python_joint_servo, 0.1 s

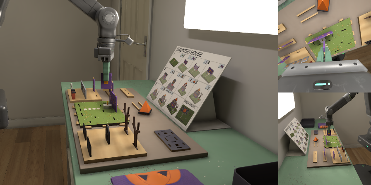R joints 10 37 89 1 54 19, 523 -144 155, 0 1 -100, -48 -87 -1, 4. Torso joints 477. Base. Camera 165 -1072 366, 46 85 -26, 88 -47 4
arm.servo_j([0.171, 0.642, 1.556, 0.010, 0.943, 0.329])
arm.gripper.move(0.004)
torso.move(0.477)
base.move(0.000, 0.000, 0.000)

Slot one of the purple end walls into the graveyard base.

arm.servo_j([0.241, 0.651, 1.535, 0.002, 0.955, 0.028])
arm.gripper.move(0.000)
